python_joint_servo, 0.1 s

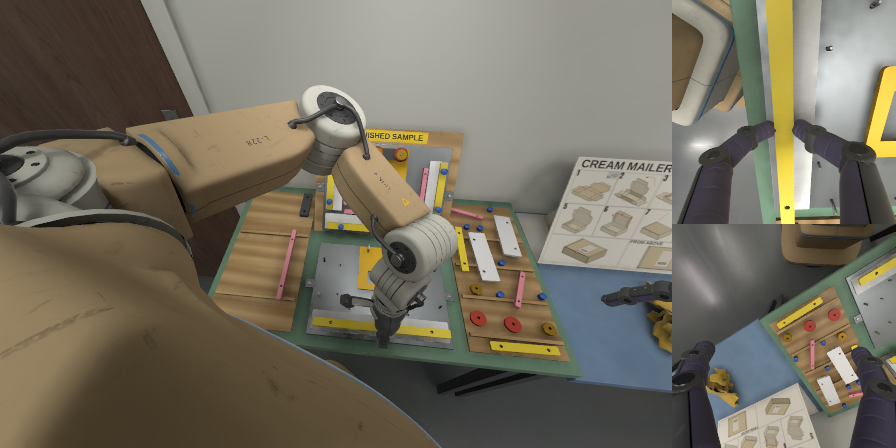R joints 128 20 -125 96 -66 33 71, 416 -224 294, 0 0 -100, 0 100 0, 126, tips 0 -74 146, 0 74 147. L joints 81 3 -113 105 -69 -16 46, 268 86 43, 1 -1 -100, 82 57 0, 13, tips 0 15 145, 0 -15 146. Torso joints 588. Base. Head 40 52. Camera 75 47 630, 47 40 -79, 64 -77 0
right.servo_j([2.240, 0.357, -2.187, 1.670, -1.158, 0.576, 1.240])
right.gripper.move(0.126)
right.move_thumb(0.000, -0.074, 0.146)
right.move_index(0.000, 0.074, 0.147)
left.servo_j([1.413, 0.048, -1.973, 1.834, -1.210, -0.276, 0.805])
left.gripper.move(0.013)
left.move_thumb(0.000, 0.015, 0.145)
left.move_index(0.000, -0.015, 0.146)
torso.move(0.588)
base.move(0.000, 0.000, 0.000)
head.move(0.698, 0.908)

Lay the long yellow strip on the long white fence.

left.servo_j([1.398, 0.049, -1.984, 1.820, -1.199, -0.288, 0.790])
left.gripper.move(0.000)
left.move_thumb(0.000, 0.007, 0.142)
left.move_index(0.000, -0.003, 0.141)
